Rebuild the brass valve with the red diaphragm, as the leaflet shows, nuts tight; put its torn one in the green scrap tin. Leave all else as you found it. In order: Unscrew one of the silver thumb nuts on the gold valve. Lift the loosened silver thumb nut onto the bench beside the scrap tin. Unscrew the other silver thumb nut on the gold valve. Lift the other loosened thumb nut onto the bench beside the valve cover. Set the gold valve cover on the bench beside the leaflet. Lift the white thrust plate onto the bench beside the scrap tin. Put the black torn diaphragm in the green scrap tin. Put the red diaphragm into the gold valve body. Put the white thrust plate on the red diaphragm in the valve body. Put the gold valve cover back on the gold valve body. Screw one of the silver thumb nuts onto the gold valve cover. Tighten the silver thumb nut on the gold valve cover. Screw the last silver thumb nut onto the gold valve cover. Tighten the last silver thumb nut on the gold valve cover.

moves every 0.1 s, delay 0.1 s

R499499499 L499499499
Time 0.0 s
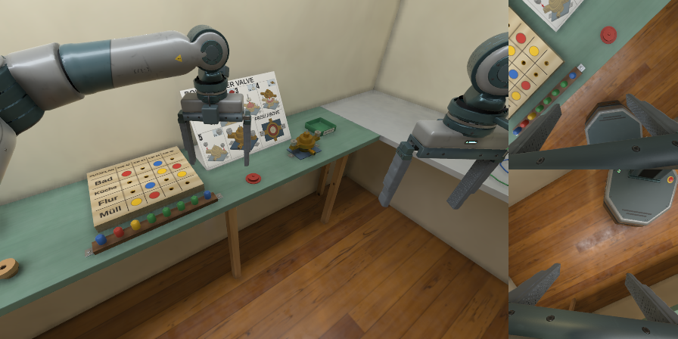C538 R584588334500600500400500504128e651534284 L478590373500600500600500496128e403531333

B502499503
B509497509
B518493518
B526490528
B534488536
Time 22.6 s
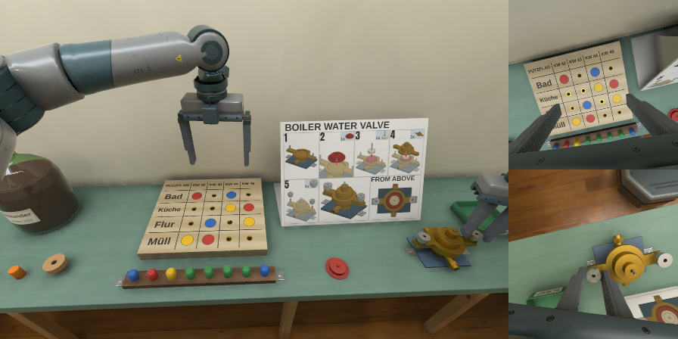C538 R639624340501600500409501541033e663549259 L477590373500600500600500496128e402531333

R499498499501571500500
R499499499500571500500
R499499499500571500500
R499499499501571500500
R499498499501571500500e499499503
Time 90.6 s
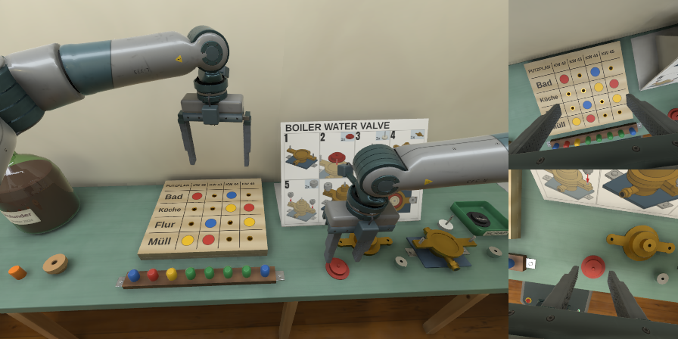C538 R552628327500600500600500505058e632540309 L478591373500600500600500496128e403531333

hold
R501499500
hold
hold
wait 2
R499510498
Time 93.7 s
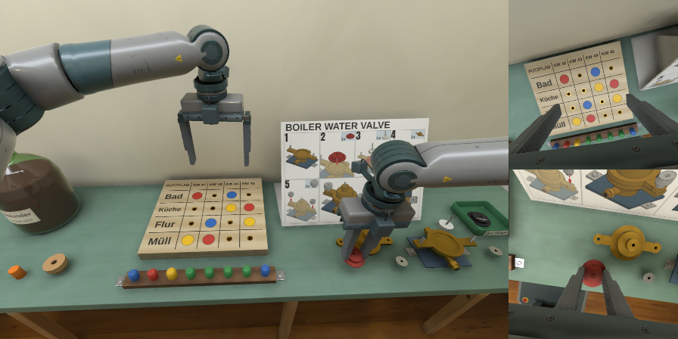C538 R562625329500600500600500505035e640538301 L478590373500600500600500496128e403530333

R565480510
R567485510e529503454
R568489511e525505457
R568493511e520506462
R568497510e518509464
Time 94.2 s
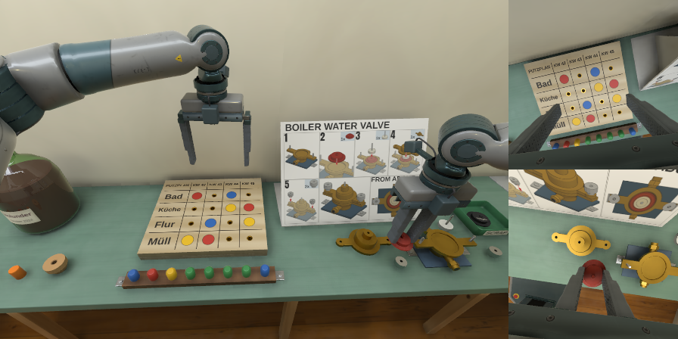C538 R589617334499600500600501505035e654539280 L478590373500600500600500496128e402531333

R567502510
R565507510
R554514508
R537522506
R520522503
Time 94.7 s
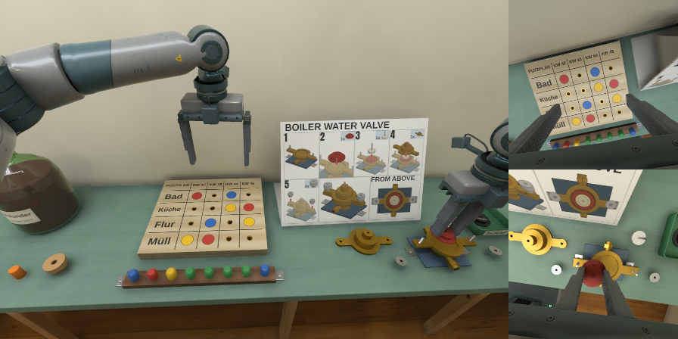C538 R617618339499600499600501505035e661544266 L477590373500600500600500496128e402531333

R508515501
hold
hold
hold
hold
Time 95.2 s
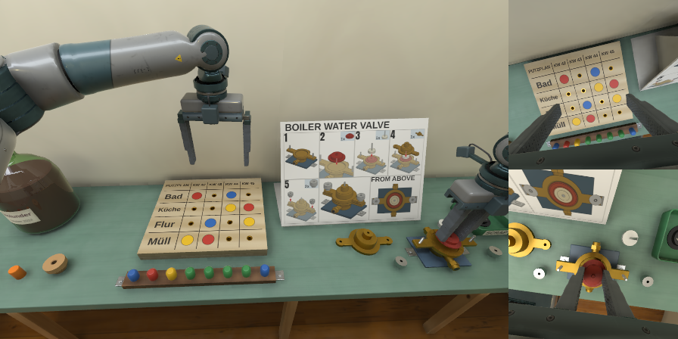C538 R622624340500600500600500505035e662546265 L477590373500600500600500496128e402531333

hold
R498498499
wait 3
R498501500
R498504500
R498506500
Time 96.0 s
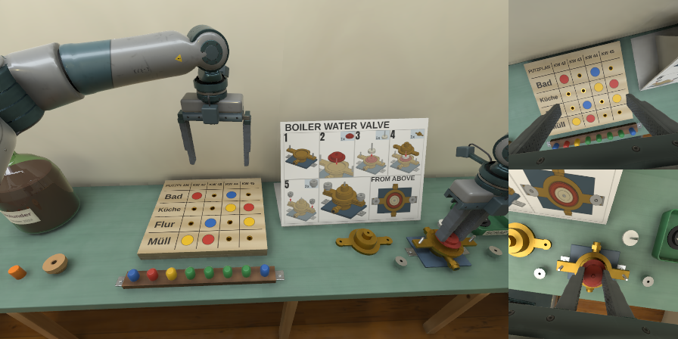C538 R622624340500600500600500505035e661546265 L477590373500600500600500496128e402531333

R499507500
R499507499
R499507499
hold
R499502499
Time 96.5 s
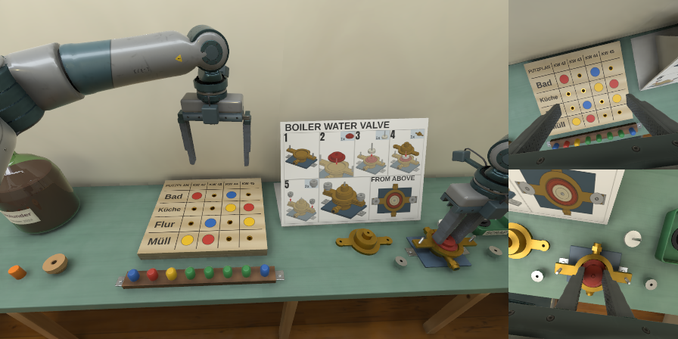C538 R622628340500600500600500505035e661547265 L477590373500600500600500496128e402531333

hold
hold
R499500499500500500517
hold
hold
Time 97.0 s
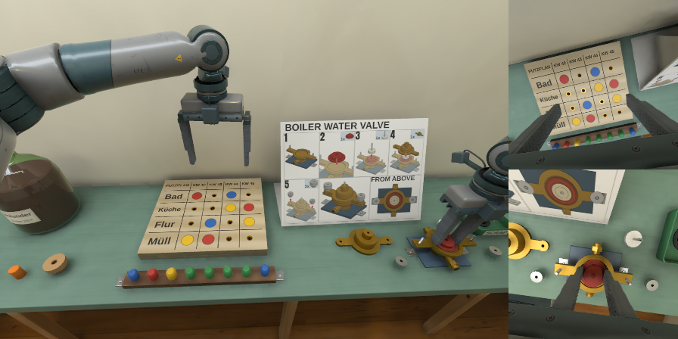C538 R622628340500600500600500505051e661547266 L477590373500600500600500496128e402531333

hold
R500490500
R501475501e499490501
R509466510500500500503
R521468524
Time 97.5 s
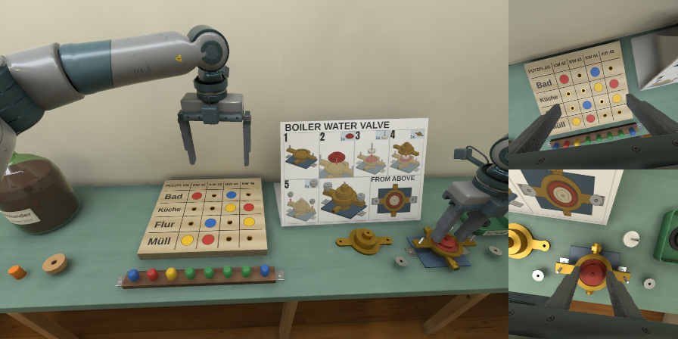C538 R622624340500600500600500505052e661547265 L477590373500600500600500496128e402531333

R533480538
R539492545
R537503542
R530511533501500499500
R520513522
